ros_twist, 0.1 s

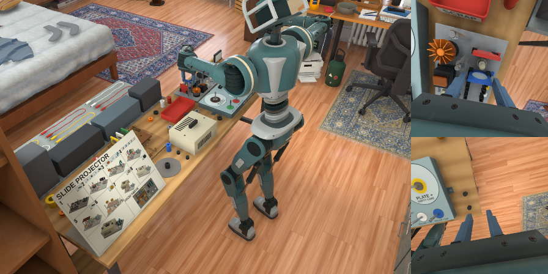R 390 -473 152, 0 0 -100, 26 -96 0, 31. L 575 50 68, 0 0 -100, 96 26 0, 59. Base. Camera -797 1195 1201, 55 -51 -67, -69 -73 -1

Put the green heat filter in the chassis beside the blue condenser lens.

right_twist: {linear: {x: 0.000, y: 0.000, z: 0.000}, angular: {x: 0.00, y: 0.00, z: 0.00}}
right_gripper: {position: 0.031}
left_twist: {linear: {x: -0.015, y: 0.057, z: 0.165}, angular: {x: 0.00, y: 0.00, z: 0.17}}
left_gripper: {position: 0.059}
cmd_vel: {linear: {x: 0.000, y: 0.000}, angular: {z: 0.00}}
